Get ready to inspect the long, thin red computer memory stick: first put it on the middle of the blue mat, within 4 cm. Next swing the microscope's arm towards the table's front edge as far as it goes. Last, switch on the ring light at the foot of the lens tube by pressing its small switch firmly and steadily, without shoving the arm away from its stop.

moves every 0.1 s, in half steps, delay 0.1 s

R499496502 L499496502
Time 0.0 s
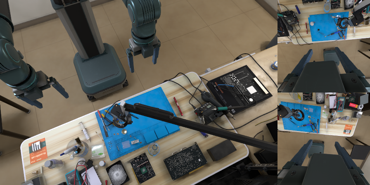C566 R422632302499600500408499460080e413569326 L500632337500600501408500460080e491569360

R502496510498498499500 L505496503496500499500
R507496521493496496500 L515496503491500496492
R513494540486494493500 L530494505484502493500
R522492559479490490500 L545490508477502491494
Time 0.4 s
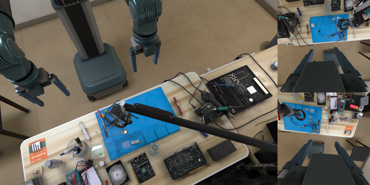C566 R424632305502600496409500458080e413569329 L502632336502600496408500460072e491569362

R527488574475486487500 L556486510471502488500
R531484579472486484500 L560480511468504487494
R529480580472486484500 L562476510468504485500
R531476579474486484500 L561470508468502485494
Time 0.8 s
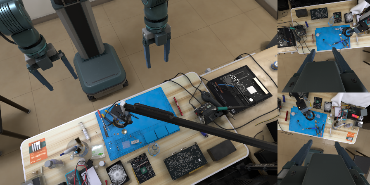C566 R430630321513597478414500449080e410569354 L515630338510596474407500462060e496569376

R531472579473484482500 L561466508466502487500
R531468581473484482500 L562462510466504487493
R531464581475486481500 L560458511466504487500
R531462581477486479500 L560452511466502487494
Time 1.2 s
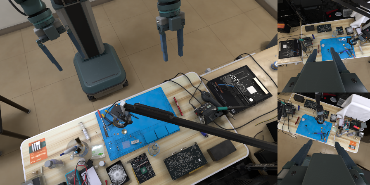C566 R437624338529588462421500439080e406569381 L529623340518585451406500465047e503569391

R531460579477486481500 L560448511466502487500
R528458578477486481500 L560446511468502487495
R523462564482488484500 L558444511468502487500
R514472544489492488500 L556442510469504489500
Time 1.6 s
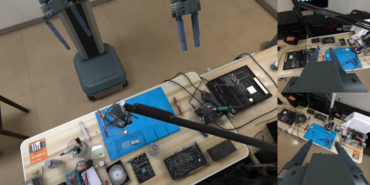C566 R443616355545575451427499431080e400569404 L542613342524569432406500466036e510569404

R507484523494494493500 L545450508473502492500
R502492510 L530462505482500494500
R499496502500500498500 L513476505489500496500
L503488503496500499503
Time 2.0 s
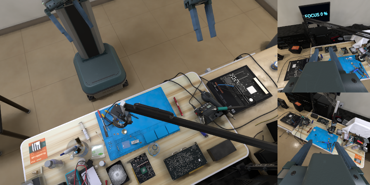C566 R445614360550571450430500429080e398569411 L552604343527555421405500468036e517569412

hold
hold
hold
L497496503500500500503
L497496503500500500495
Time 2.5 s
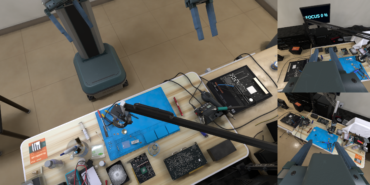C566 R445614360550571450429500429080e398569411 L552603344527554420405500468039e518569412

hold
hold
L498496500500500500505
hold
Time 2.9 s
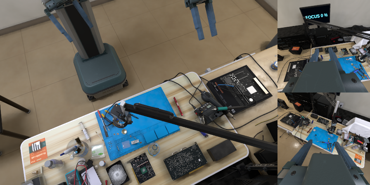C566 R445614360550571450429500429080e398569411 L552603344527554420405500468034e518569413

hold
R497496503
hold
hold
hold
